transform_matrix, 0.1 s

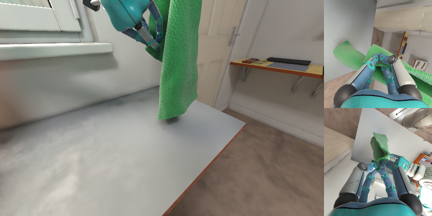R 483 -53 430, 0 0 -100, -32 95 0, 3, tips 0 -8 123, 12 0 123, 0 8 123, -11 0 123. L 479 22 251, 66 -44 -61, 75 34 56, 5, tips 0 9 125, 5 0 127, 0 -10 127, -10 0 125. Base. Head 0 33. Camera 167 0 258, 84 0 -55, 0 -100 0
right matrix: -0.949 -0.315 -0.001 0.483 -0.315 0.949 0.002 -0.053 0.000 0.003 -1.000 0.430; gripper: 0.003; thumb: 0.000 -0.008 0.123; index: 0.012 0.000 0.123; middle: 0.000 0.008 0.123; ring: -0.011 0.000 0.123
left matrix: 0.041 0.753 0.657 0.479 0.831 0.340 -0.441 0.022 -0.555 0.563 -0.612 0.251; gripper: 0.005; thumb: 0.000 0.009 0.125; index: 0.005 0.000 0.127; middle: 0.000 -0.010 0.127; ring: -0.010 0.000 0.125
base: 0.000 0.000 0.000
head: 0.001 0.576

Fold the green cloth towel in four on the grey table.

right matrix: -0.945 -0.328 0.007 0.483 -0.328 0.945 0.003 -0.052 -0.007 0.000 -1.000 0.430; gripper: 0.000; thumb: 0.000 0.020 0.102; index: -0.024 0.000 0.092; middle: 0.000 -0.027 0.091; ring: 0.025 0.000 0.091
left matrix: 0.041 0.754 0.656 0.479 0.833 0.337 -0.439 0.024 -0.552 0.564 -0.614 0.251; gripper: 0.000; thumb: 0.000 -0.022 0.101; index: -0.040 0.000 0.086; middle: 0.000 0.032 0.086; ring: 0.029 0.000 0.088
head: 0.003 0.576
